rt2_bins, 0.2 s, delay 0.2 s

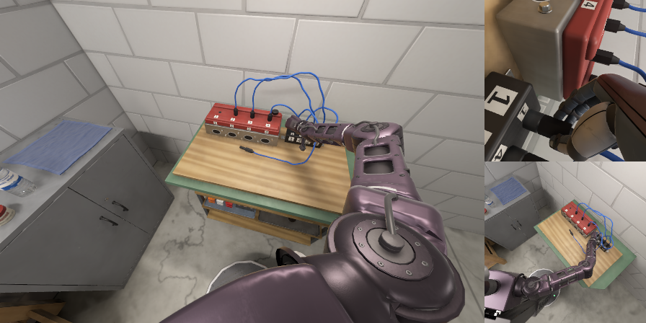R 580 -541 116, 44 -71 -55, 85 52 0, 14, tips 11 26 104, 20 52 105, 4 53 105, -9 36 47, -18 35 42. Base. Head -25 52. Camera 113 -29 646, 55 -26 -79, -43 -90 0

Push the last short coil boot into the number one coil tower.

0 128 128 131 128 128 128 252 125 112 134 129 137 131 127 136 131 128 128 128 128 128 128 128 128 128 128 128
